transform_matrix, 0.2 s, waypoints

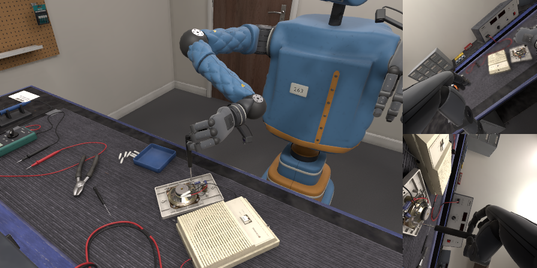R 654 -186 151, 57 -77 -30, 82 48 32, 0, tips 17 34 108, 25 55 109, 6 45 64, -14 43 56. L 439 202 280, 0 0 -100, -100 0 0, 96, tips 17 13 122, 29 -106 123, 6 -107 125, -18 -107 121. Camera 1105 159 548, -69 -46 -55, -55 83 0
right matrix: 0.103 0.818 0.566 0.654 0.424 0.479 -0.769 -0.186 -0.900 0.319 -0.298 0.151; gripper: 0.000; thumb: 0.017 0.034 0.108; index: 0.025 0.055 0.109; middle: 0.006 0.045 0.064; ring: -0.014 0.043 0.056
left matrix: 0.001 -1.000 -0.003 0.439 -1.000 -0.001 0.002 0.202 -0.002 0.003 -1.000 0.280; gripper: 0.096; thumb: 0.017 0.013 0.122; index: 0.029 -0.106 0.123; middle: 0.006 -0.107 0.125; ring: -0.018 -0.107 0.121

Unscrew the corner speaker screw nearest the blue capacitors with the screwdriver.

right matrix: 0.191 0.906 0.377 0.653 0.396 0.280 -0.874 -0.185 -0.898 0.316 -0.306 0.149; thumb: 0.020 0.048 0.101; index: 0.024 0.041 0.099; ring: -0.013 0.043 0.056
left matrix: 0.001 -1.000 -0.002 0.439 -1.000 -0.001 0.001 0.202 -0.001 0.002 -1.000 0.280
